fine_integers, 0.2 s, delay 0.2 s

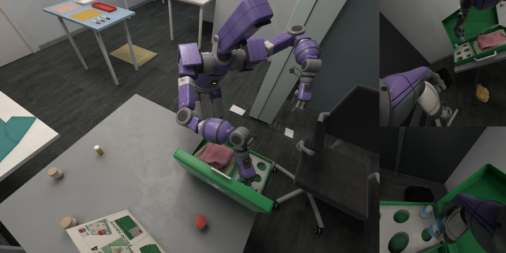R 684 -50 866, 0 0 -100, 99 12 0, 28, tips 14 24 124, 24 66 125, 6 67 125, -10 43 56. L 383 362 948, 0 0 -100, -94 34 0, 45, tips 15 -17 124, 24 -76 125, 7 -77 125, -10 -40 66. Base. Camera 931 -371 1648, -60 14 -79, 21 98 1
68374,-4967,86561,-20816,-23529,-27,2762,1448,2422,12414,2398,6648,12495,572,6719,12542,-1028,4267,5589,38345,36226,94833,17994,-25722,9,4513,1505,-1651,12419,2417,-7613,12509,668,-7714,12515,-988,-4000,6597,0,0,0

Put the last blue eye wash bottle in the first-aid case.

68391,-4769,82031,-20813,-23517,-3,1260,1701,4017,12019,2233,5832,12261,611,5874,12222,-1027,4319,5586,38344,36221,94825,17991,-25723,8,4528,1511,-1660,12420,2414,-7618,12507,665,-7765,12510,-987,-3979,6589,10,-19,-1
